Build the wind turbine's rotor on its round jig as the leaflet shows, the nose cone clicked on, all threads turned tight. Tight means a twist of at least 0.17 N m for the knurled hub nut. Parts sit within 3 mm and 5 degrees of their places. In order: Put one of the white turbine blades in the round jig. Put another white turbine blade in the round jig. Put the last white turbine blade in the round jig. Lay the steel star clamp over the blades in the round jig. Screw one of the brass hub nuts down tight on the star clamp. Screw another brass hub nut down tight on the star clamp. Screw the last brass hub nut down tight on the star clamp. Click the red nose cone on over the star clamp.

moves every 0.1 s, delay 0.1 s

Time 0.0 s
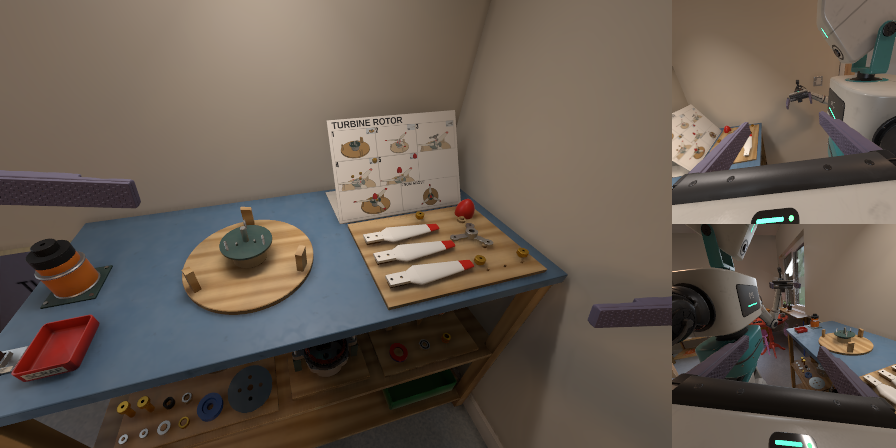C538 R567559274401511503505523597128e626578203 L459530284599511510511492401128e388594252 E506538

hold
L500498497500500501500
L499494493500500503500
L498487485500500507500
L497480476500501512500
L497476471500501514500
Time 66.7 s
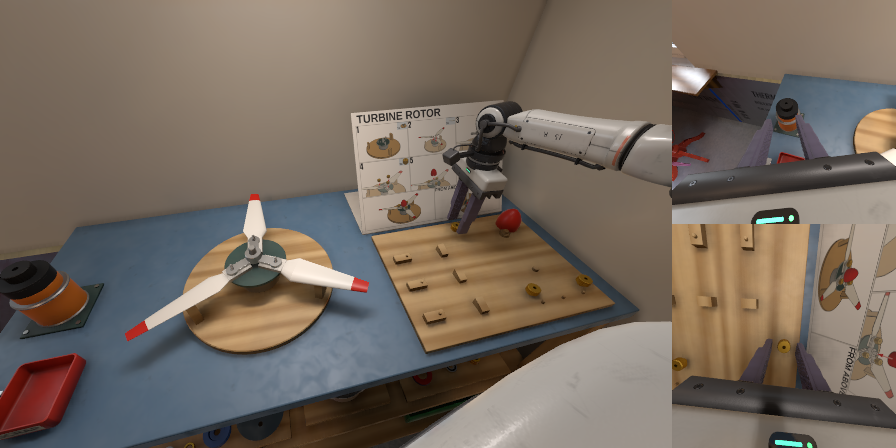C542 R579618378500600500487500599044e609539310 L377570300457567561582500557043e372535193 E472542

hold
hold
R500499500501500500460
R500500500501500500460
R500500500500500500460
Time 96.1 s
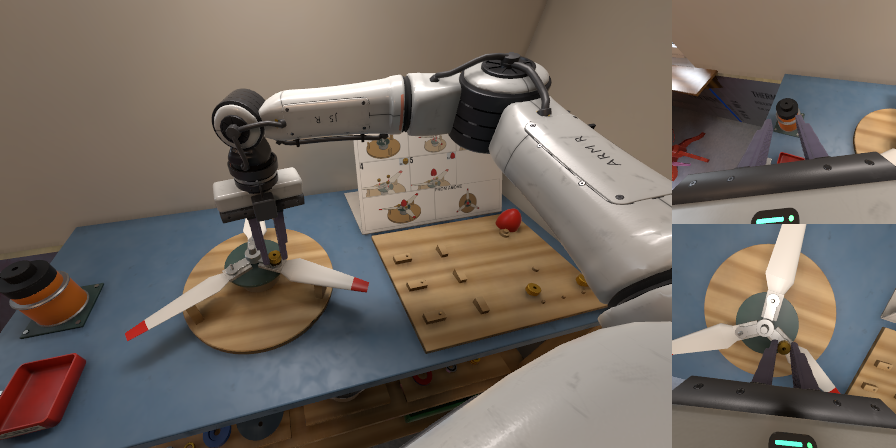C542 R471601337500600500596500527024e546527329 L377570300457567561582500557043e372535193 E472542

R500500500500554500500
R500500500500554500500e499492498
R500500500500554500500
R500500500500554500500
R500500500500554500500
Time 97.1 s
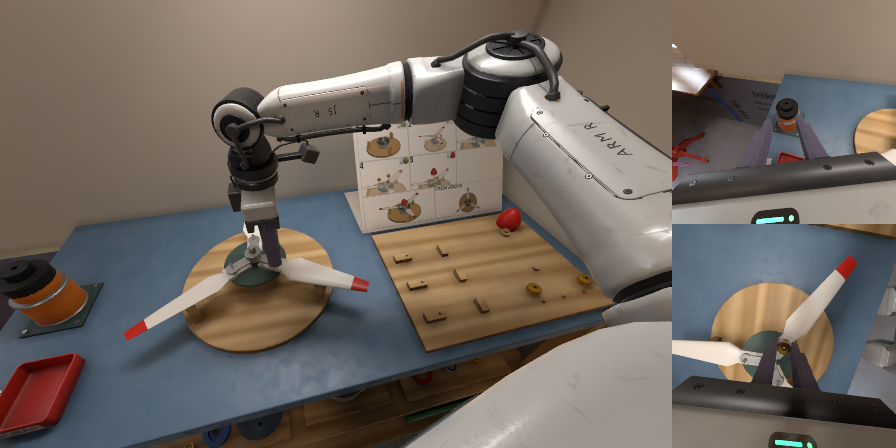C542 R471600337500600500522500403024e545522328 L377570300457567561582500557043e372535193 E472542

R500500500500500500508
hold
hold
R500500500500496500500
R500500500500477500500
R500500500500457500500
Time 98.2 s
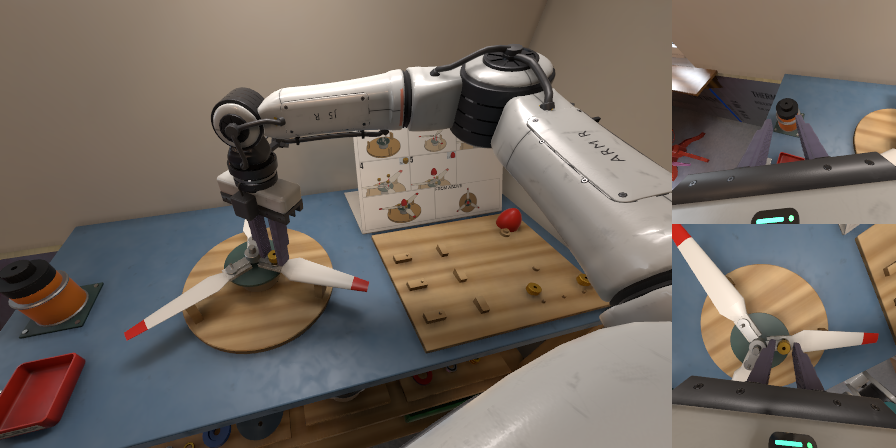C542 R471600337500600500593500462032e545525329 L377570300457567561582500557043e372535193 E472542

R500500500500446500500
R500500499500446500500
R500500500500446500500
R500500500500446500500
R500500500500446500500
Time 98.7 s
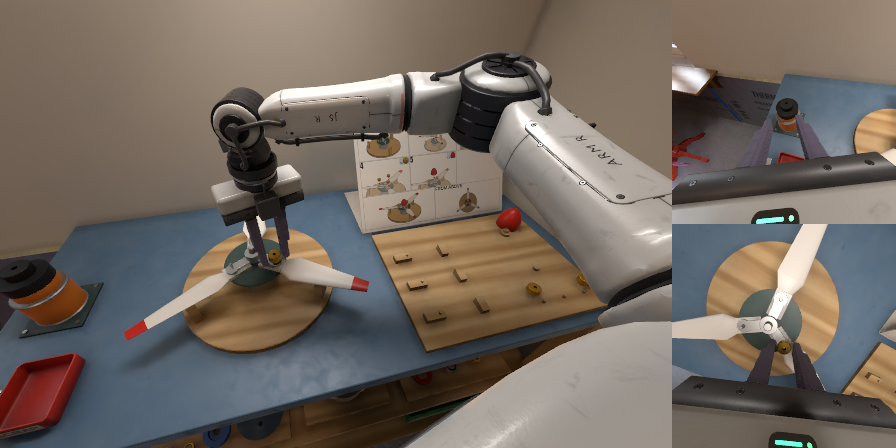C542 R471600337500600500580500560032e546527329 L377570300457567561582500557043e372535193 E472542

R500500500500446500500
R500500500500446500500
R500500500500446500500
R500500500500446500500
R500500500500446500500e500500500
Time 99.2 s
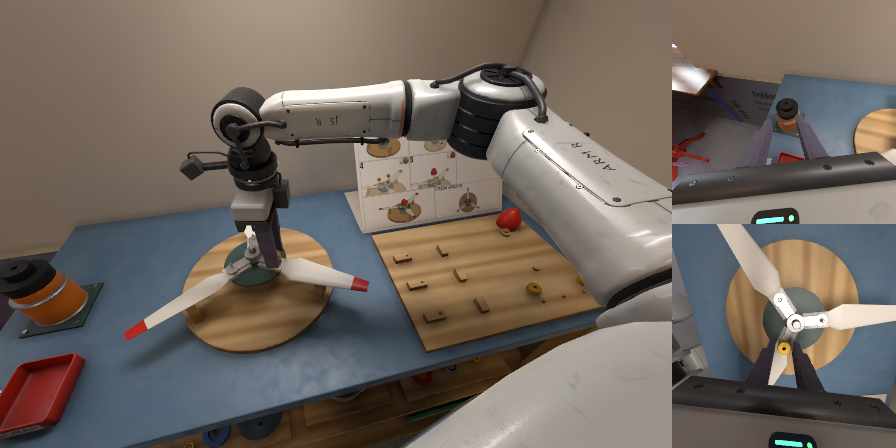C542 R471600337500600500490500600032e546529330 L377570300457567561582500557043e372535193 E472542

R500500500500446500500
R500500500500446500500
R500500500500446500500
R500500500500446500500
R500500500500446499500
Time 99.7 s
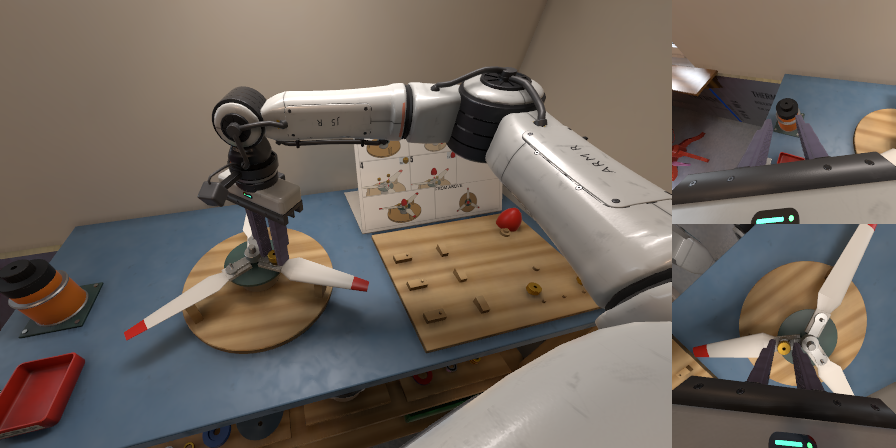C542 R471600337499600500410499543032e546531330 L377570300457567561582500557043e372535193 E472542

R500500500500446499500
R500500500500446500500
R500501500500446500500e500500500
R500500500500446500500
R499500500500446500500
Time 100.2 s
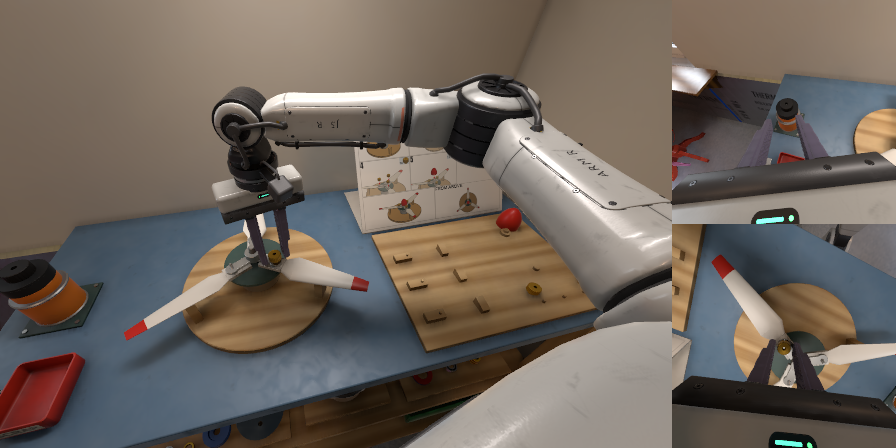C542 R471600337500600500417500445032e546532330 L377570300457567561582500557043e372535193 E472542

R500501500500450500500
R500500500500469500500
R500499500500489500500
hold
R500500500500500500468
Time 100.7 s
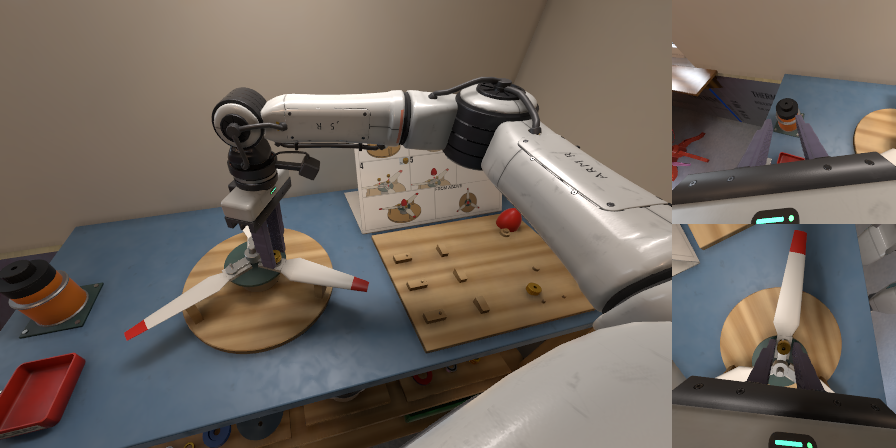C542 R471600337500600500471500404032e546533330 L377570300457567561582500557043e372535193 E472542

hold
hold
hold
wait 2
R500500500500504500500
R500500500500523500500
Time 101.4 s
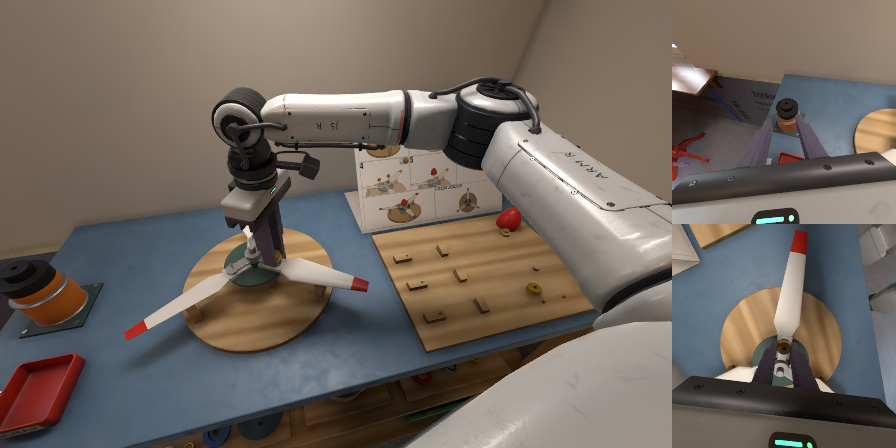C542 R471600337500600500471500404023e546533330 L377570300457567561582500557043e372535193 E472542

R500500500500543500500
R500500500500551500500
R500500500500553500500e500496500
R500500500500553500500
R500500500500553500500
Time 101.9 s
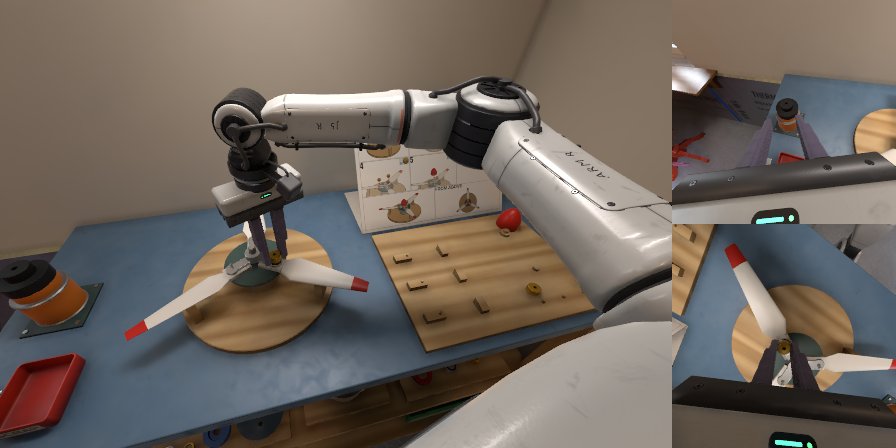C542 R471601337500600500414500449023e546533330 L377570300457567561582500557043e372535193 E472542

R500500500500553500500
R500500500500553500500e501494499
R500500499500553500500
R500500500500553500500
R500500500500553500500
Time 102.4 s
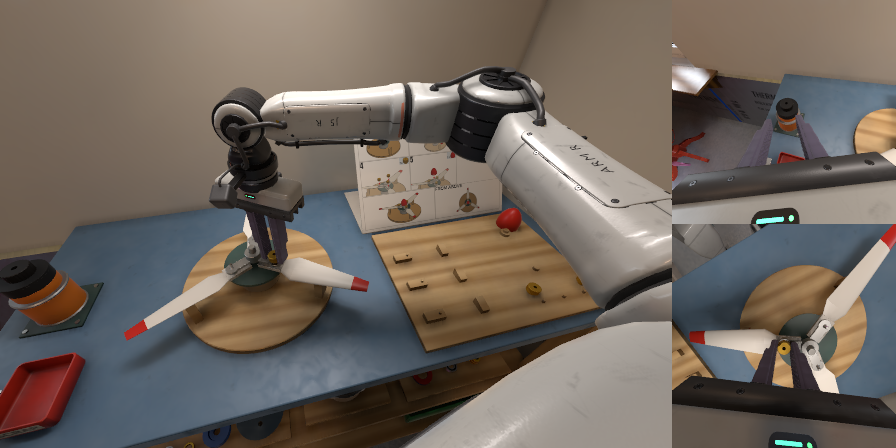C542 R471600337500600500411500545023e546530330 L377570300457567561582500557043e372535193 E472542

R500500500500553500500
R500500500500553500500
R499500500500553500500
R499500500500554500500
R500500500500554500500
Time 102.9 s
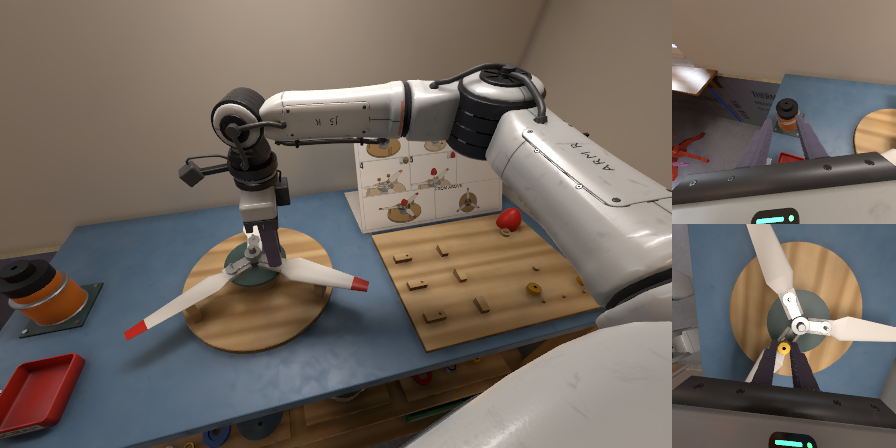C542 R471600337500600500491500600023e546529330 L377570300457567561582500557043e372535193 E472542

R500500500500553500500e500494499
R500500500500553500500
R499500500500553500500
R499500500500552500500
R500500500500545500500
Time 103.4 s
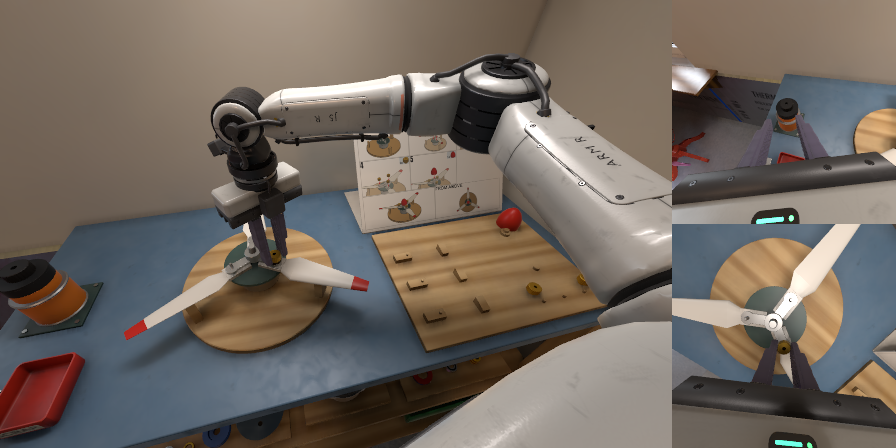C542 R471600337500600500580500561023e545527329 L377569300457567561582500557043e372535193 E472542

R500500500500538500500
R500500500500531500500
R500500500500523500500
R500500500500513500500
hold
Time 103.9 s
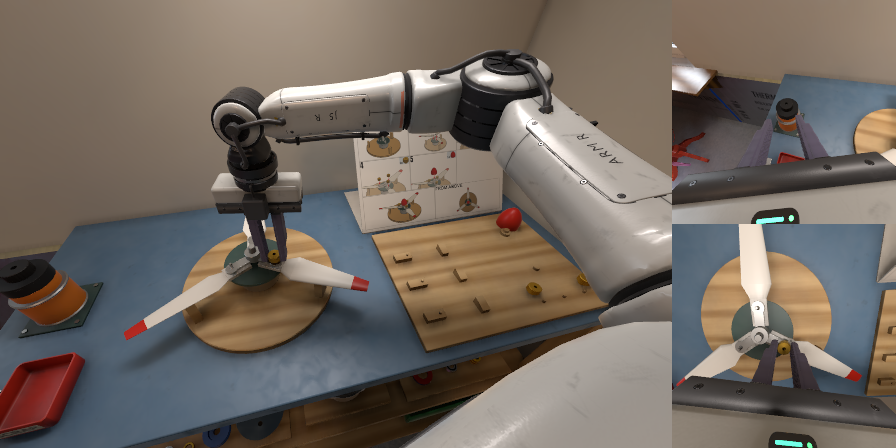C542 R471600337500600500600500499024e545526329 L377569300457567561582500557043e372535193 E472542

hold
R500500500500514500500
R500500500500525500500
R500500500500519500500
R500500500500508500500
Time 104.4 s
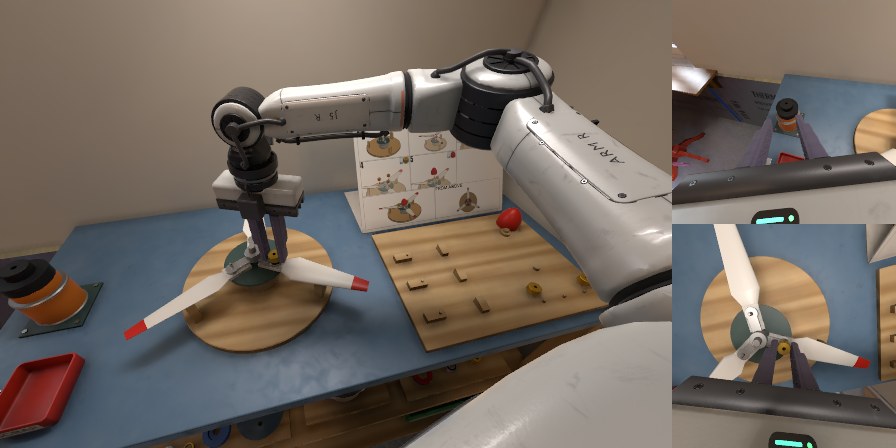C542 R471600337500600500598500479024e546525329 L377569300457567561582500557043e372535193 E472542

hold
hold
R500500500500501500510
hold
hold
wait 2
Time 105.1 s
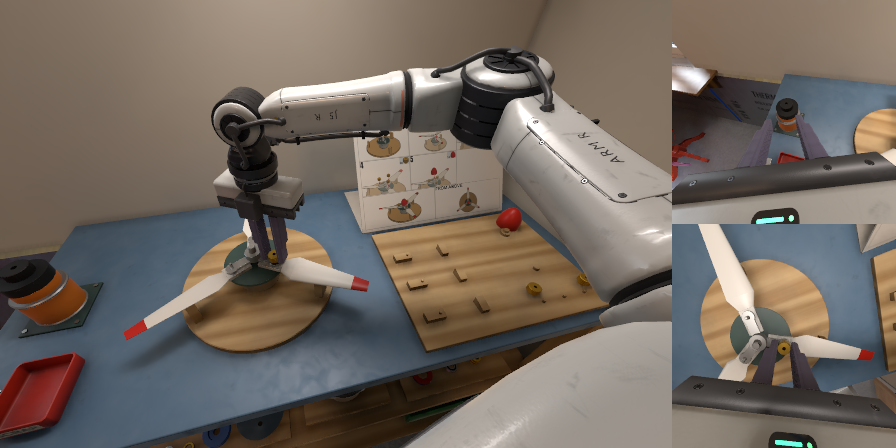C542 R471600337500600500596500472027e546525329 L377569300457567561582500557043e372535193 E472542

hold
R500496500
R500490500
R504481500500499500500e504487498
R511472500500496500500
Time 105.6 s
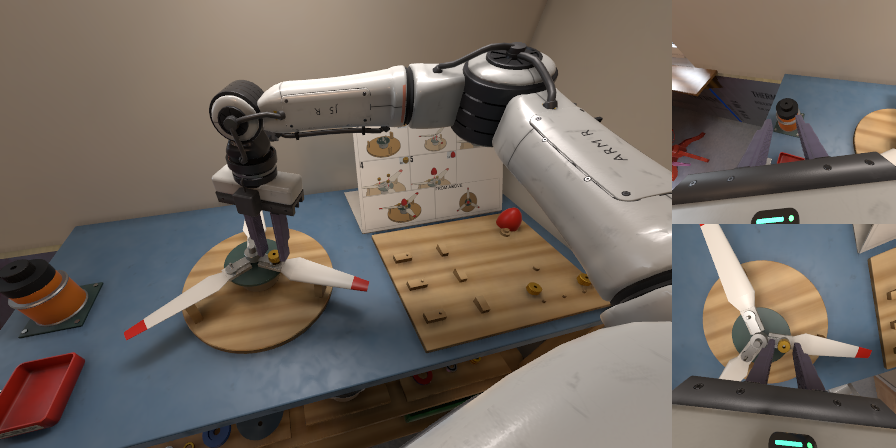C542 R471597337500600500596500472034e546524329 L377569300457567561582500557043e372535193 E472542

R523474500500491500500
R536487500500486500500
R545498500500483500503
R547502500500483500500
R547502500500482499500
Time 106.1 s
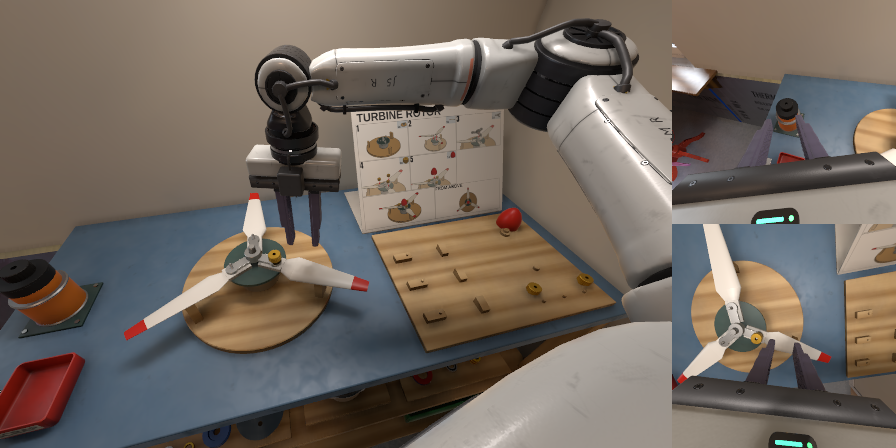C542 R489589337499600500600501495034e561520328 L377569300457567561582500557043e372535193 E472542

R547502500499482499500
R547502500499482499500
R546502500500482499500
R546502500500482499500
R547503500500483499500
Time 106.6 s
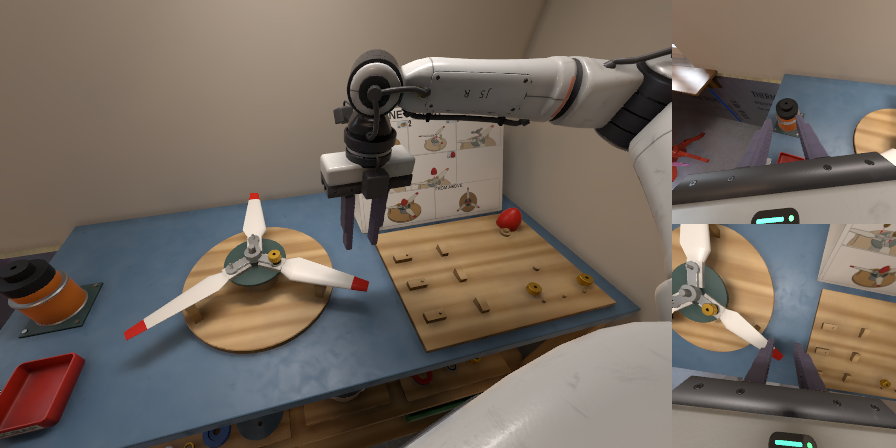C542 R514590337500600500596500529037e586524323 L377569300457567561582500557043e372535193 E472542

R547503499500483500500e540508477
R547502499499482500503
R546502500499482499500
R546503500500482499500
R547503500500482499500
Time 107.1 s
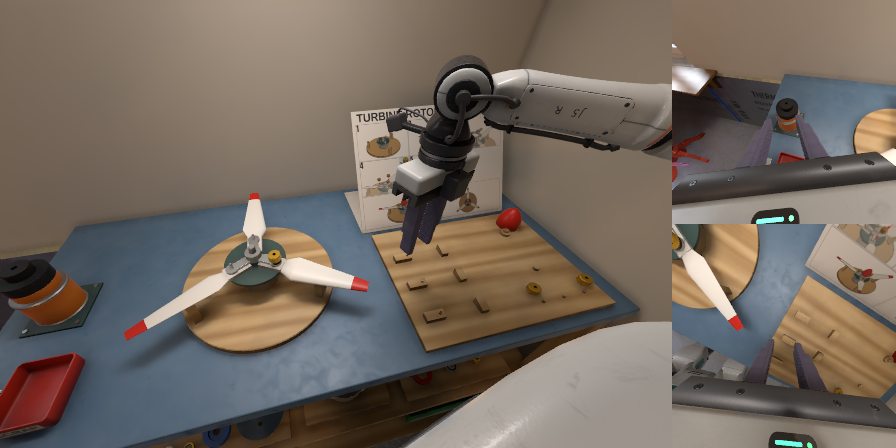C542 R540592337499600500581501559037e608530310 L377570300457567561582500557043e372535193 E472542

R547502500500482499500
R546502500500482499500
R546503500500482499500
R547503500500482499500
R547502500500482500500
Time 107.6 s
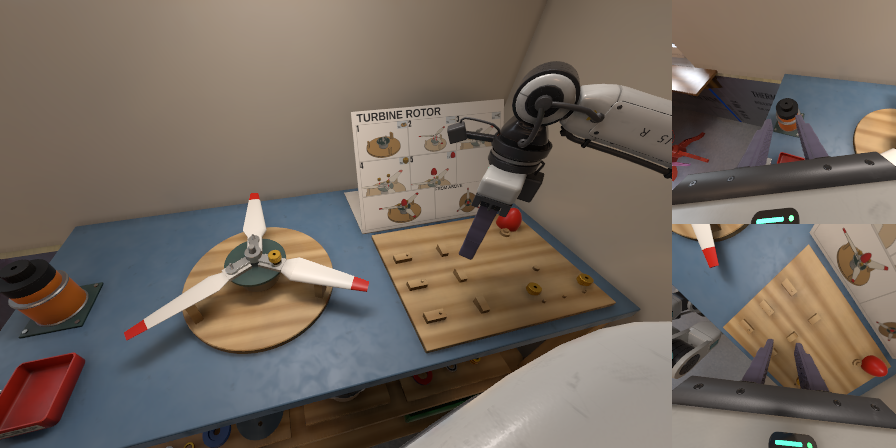C542 R566593336500600500556500583040e623538292 L377570300457567561582500557043e372535193 E472542

R547502500500482500503
R546502500500482499500e509513474
R546502500500482499500e507514476
R546503500500481499500e506510477
R546505500500481499500e506504477
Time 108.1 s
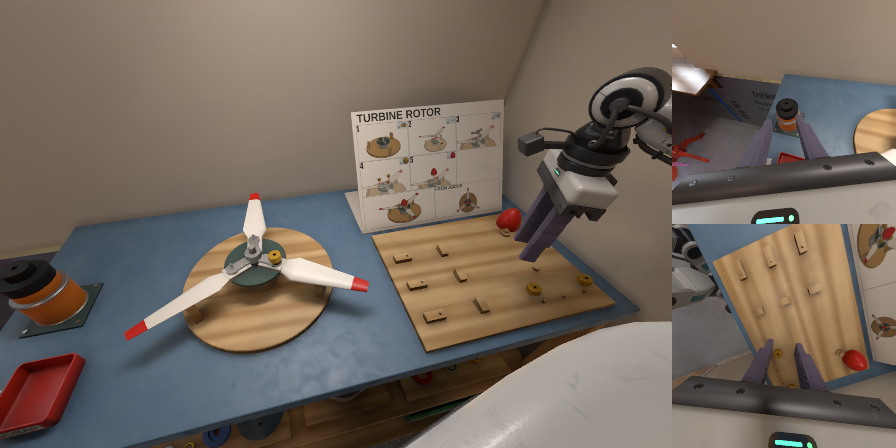C542 R592595336499600500525500597043e630546276 L377570300457567561582500557043e372535193 E472542

R545507500500482499500e505496480
R543511500500482499500e504496482
R541514500500482499500
R539517500500482499500
R537519500500483500500
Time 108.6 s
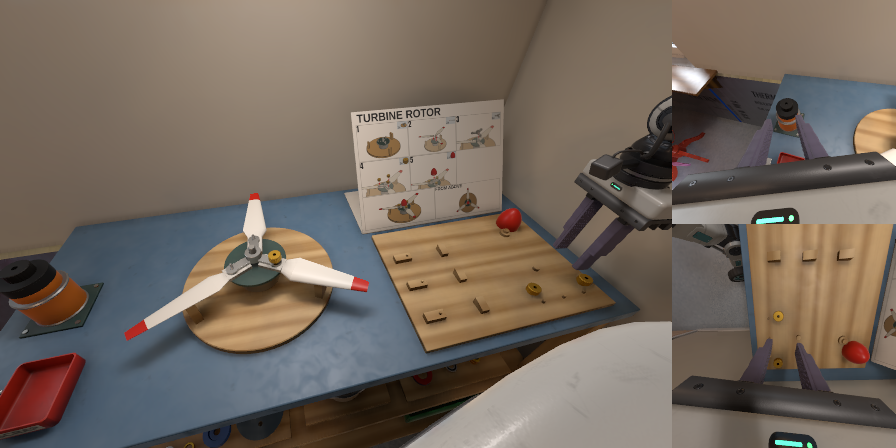C542 R616600336500600500491500600043e633546265 L377570300457567561582500557043e372535193 E472542

R534521500500484500500
R530522500501485499500
R523520500501488499500e500505496
R516514500500492499500
R508507500500495499500
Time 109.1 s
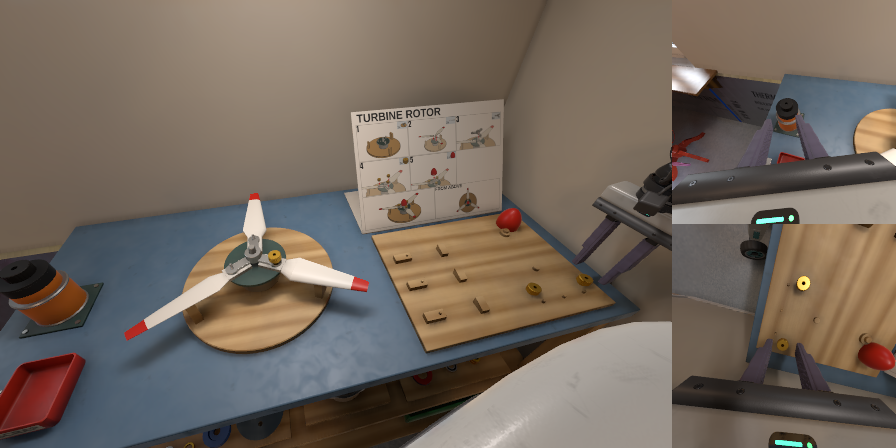C542 R632611336500600500465500594043e633546261 L377570300457567561582500557043e372535193 E472542

R503503500
hold
R500500500500500500500
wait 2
R498505500
R497511500
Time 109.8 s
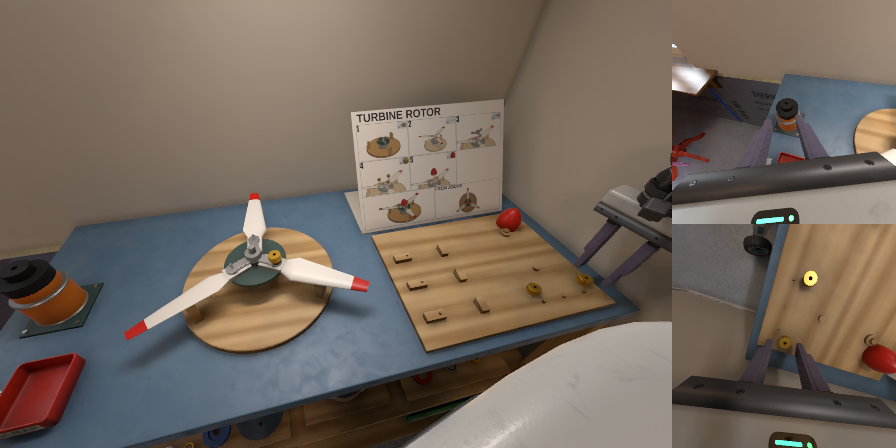C542 R634613336500600500462500592043e633547261 L377570300457567561582500557043e372535193 E472542

R498513500
R499512500
R500508500
hold
hold
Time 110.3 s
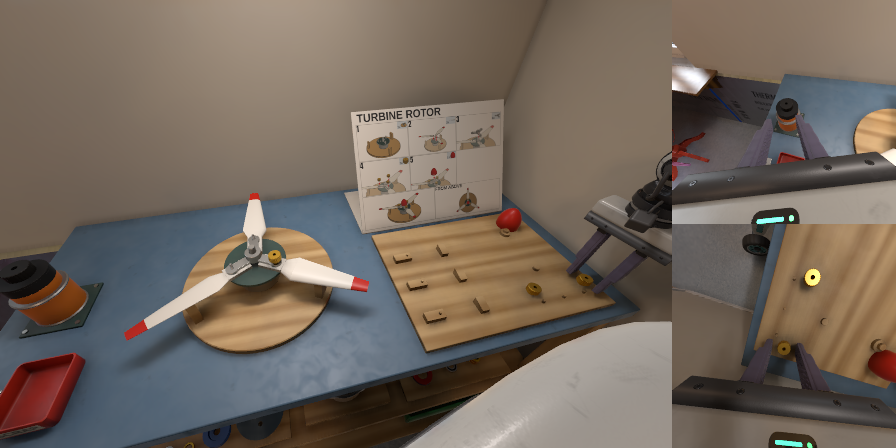C542 R633618336500600500462500592043e633547261 L377570300457567561582500557043e372535193 E472542

R500500500500500500460
R500500500500500500460
R500500500500500500460
hold
R500500500500500500461
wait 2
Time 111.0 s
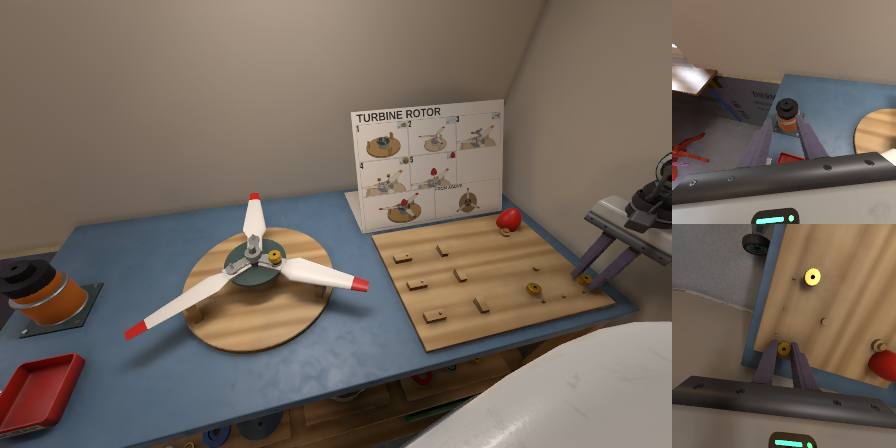C542 R633618336500600500462500592023e633547261 L377570300457567561582500557043e372535193 E472542

hold
R500493500
R499484500
R498471500e500500500
R496461500500499500500e500499501
R484459500500495500500e500497503
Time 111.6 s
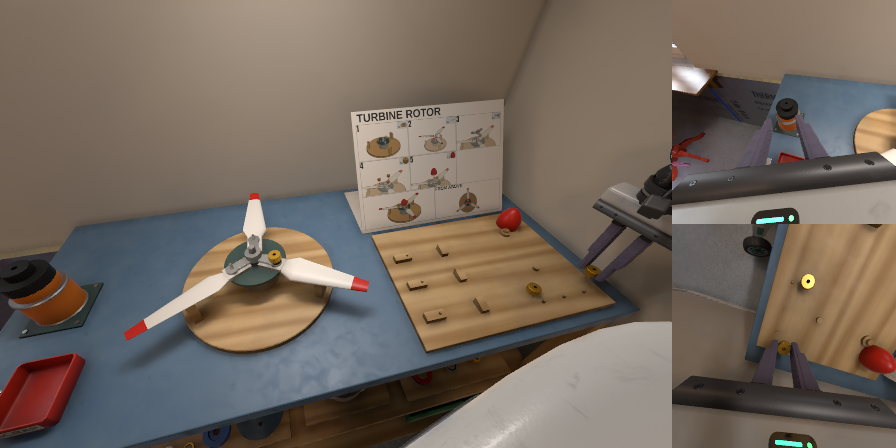C542 R632609336500600500462500592023e633546261 L377570300457567561582500557043e372535193 E472542

R470463499499490500500e500492506
R458476499499486500500e500490507
R451489499499484501500e499494511
R447495499500483501500
R446496499500483501500
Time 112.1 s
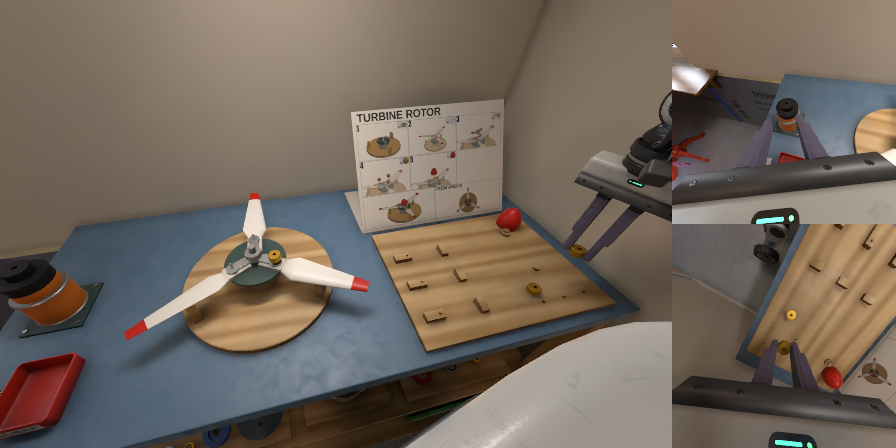C542 R612595336500600500441500581023e633543264 L377570300457567561582500557043e372535193 E472542

R447497499500483501500
R447497499500483501500
R446497499500483501500
R446497499500483500500
R447497499499483500500
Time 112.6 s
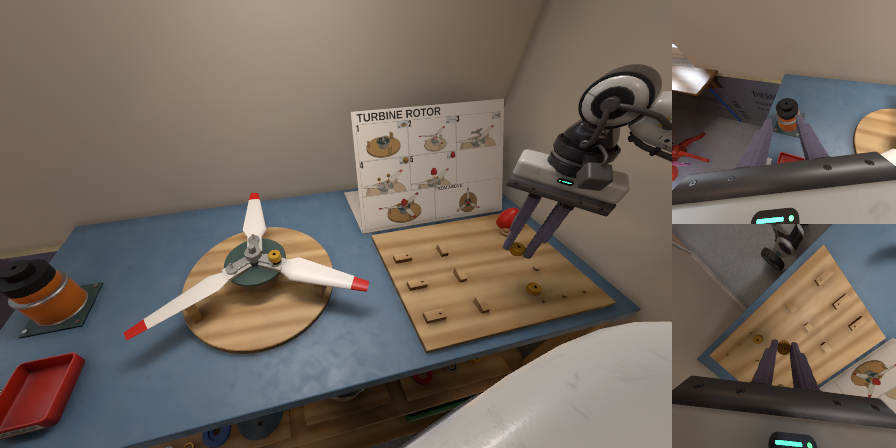C542 R582593335500600500418500558023e630540277 L377569300457567561582500557043e372535193 E472542

R447497499499483501500
R447497499500483501500
R447497498500483501500
R447497498500483501500e472491537
R447497499500483501500e469488536
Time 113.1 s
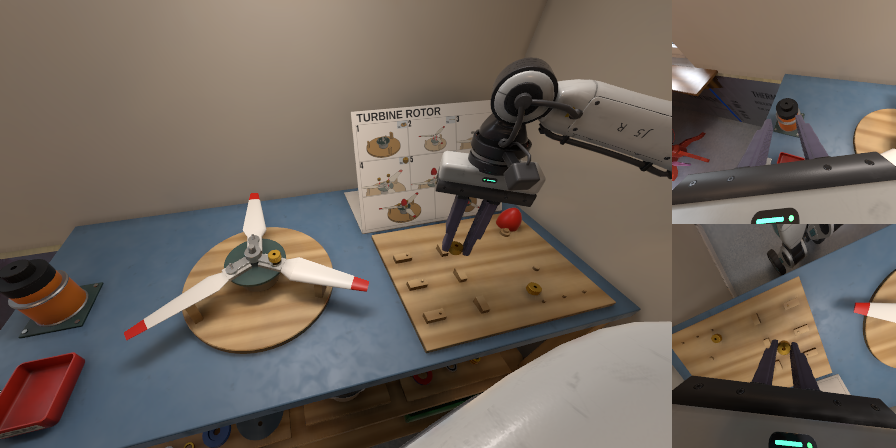C542 R553592334500600500404501528023e620537298 L377570300457567561582500557043e372535193 E472542

R447496500500483501500e464488536
R447496499500483500500e462491534
R447497499500483501500e458491531
R447497499500483501500
R447497499500483501500
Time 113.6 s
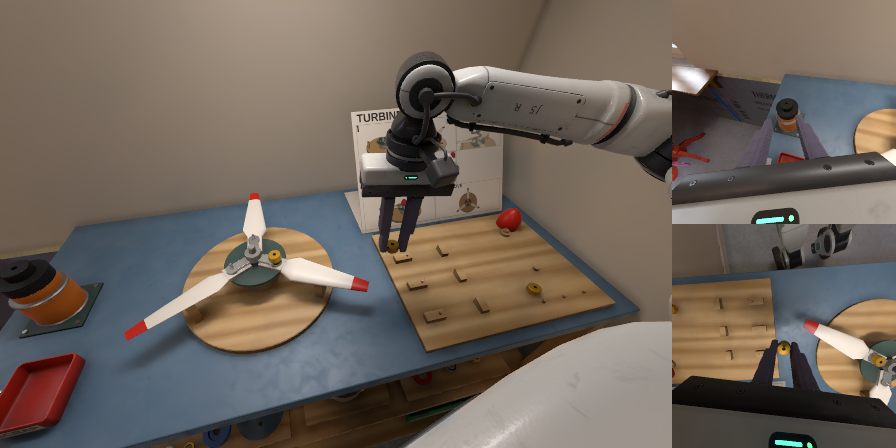C542 R523590334500600499400500495023e599532318 L377570300457567561582500557043e372535193 E472542

R447497498501483501500
R447497498501483501500
R447496499500483501500
R447496499500483500500e448494509
R447497499501483500500e448494505
